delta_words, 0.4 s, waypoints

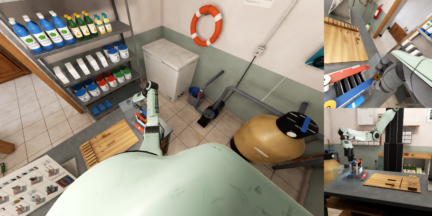R -192 764 553, 0 100 -1, -99 0 10, 17, tips 18 37 148, 31 72 150, 8 73 150, -13 51 67. Base. Camera 940, 0 82 58, 100 0 0

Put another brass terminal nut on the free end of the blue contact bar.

R right 1 down 3 tipaway 0 close 15t501508498i499497500m500496498r500500500 B500500500
